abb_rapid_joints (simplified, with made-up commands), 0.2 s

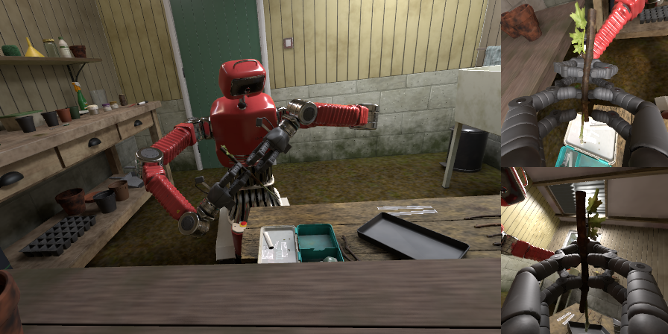R joints 117 25 -113 68 48 89 124, 659 -13 312, -28 75 61, 95 10 31, 6, tips 18 -12 130, 18 10 130, -18 11 130, -18 -10 130. L joints 126 41 -78 105 -78 52 -118, 662 5 301, 26 -74 -62, -95 -11 -28, 20, tips 18 18 130, 18 -18 131, -18 -18 131, -18 18 130. Torso joints 24. Camera 1389 -2 594, -93 0 -37, 5 99 -11
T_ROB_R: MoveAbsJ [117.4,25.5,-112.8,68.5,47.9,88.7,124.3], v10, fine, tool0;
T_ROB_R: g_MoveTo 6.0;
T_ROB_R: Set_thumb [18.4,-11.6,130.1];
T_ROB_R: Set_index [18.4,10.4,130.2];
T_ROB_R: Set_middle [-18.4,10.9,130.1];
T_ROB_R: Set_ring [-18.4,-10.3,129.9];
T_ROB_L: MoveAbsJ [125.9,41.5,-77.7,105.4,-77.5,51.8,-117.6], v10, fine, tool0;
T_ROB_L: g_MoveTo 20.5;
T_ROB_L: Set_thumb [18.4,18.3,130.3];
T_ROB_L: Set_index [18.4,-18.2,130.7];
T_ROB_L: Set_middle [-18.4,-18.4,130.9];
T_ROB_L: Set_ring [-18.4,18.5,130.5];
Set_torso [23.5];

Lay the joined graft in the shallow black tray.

T_ROB_R: MoveAbsJ [117.4,25.5,-112.8,68.6,47.9,88.7,124.3], v10, fine, tool0;
T_ROB_R: g_MoveTo 0.0;
T_ROB_R: Set_thumb [18.4,-7.5,128.2];
T_ROB_R: Set_index [18.4,3.3,126.6];
T_ROB_R: Set_middle [-18.4,2.0,125.2];
T_ROB_R: Set_ring [-18.4,-3.0,126.1];
T_ROB_L: MoveAbsJ [125.6,39.8,-78.7,105.6,-80.9,49.9,-114.9], v100, fine, tool0;
T_ROB_L: g_MoveTo 20.7;
T_ROB_L: Set_thumb [18.4,19.0,130.3];
T_ROB_L: Set_index [18.4,-18.3,130.6];
T_ROB_L: Set_middle [-18.4,-18.9,130.8];
T_ROB_L: Set_ring [-18.4,17.9,130.4];
